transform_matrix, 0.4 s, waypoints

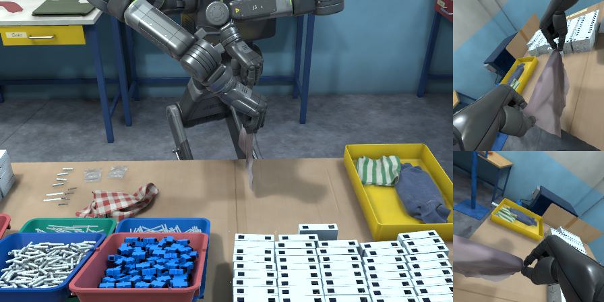R 537 -207 227, -9 11 -99, 59 80 4, 0, tips 15 40 125, 19 53 126, 7 45 63, -10 43 56, -22 41 51. L 334 -118 226, 5 -1 -100, -90 -44 -4, 0, tips 15 -39 124, 17 -53 125, 6 -45 63, -10 -43 56, -22 -42 51. Base. Camera 1429 -704 808, -76 36 -53, 44 90 -1
right matrix: -0.801 0.592 -0.089 0.537 0.583 0.805 0.110 -0.207 0.137 0.036 -0.990 0.227; gripper: 0.000; thumb: 0.015 0.040 0.125; index: 0.019 0.053 0.126; middle: 0.007 0.045 0.063; ring: -0.010 0.043 0.056; little: -0.022 0.041 0.051
left matrix: 0.442 -0.896 0.048 0.334 -0.897 -0.443 -0.014 -0.118 0.034 -0.036 -0.999 0.226; gripper: 0.000; thumb: 0.015 -0.039 0.124; index: 0.017 -0.053 0.125; middle: 0.006 -0.045 0.063; ring: -0.010 -0.043 0.056; little: -0.022 -0.042 0.051
base: 0.000 0.000 0.000

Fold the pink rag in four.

right matrix: -0.763 0.646 -0.027 0.520 0.634 0.755 0.167 -0.225 0.128 0.110 -0.986 0.228; thumb: 0.017 0.056 0.119; index: 0.019 0.038 0.120; little: -0.021 0.041 0.051
left matrix: 0.410 -0.911 0.053 0.335 -0.911 -0.411 -0.019 -0.115 0.040 -0.041 -0.998 0.229; thumb: 0.017 -0.050 0.120; index: 0.019 -0.043 0.121; middle: 0.006 -0.045 0.062; little: -0.021 -0.041 0.051
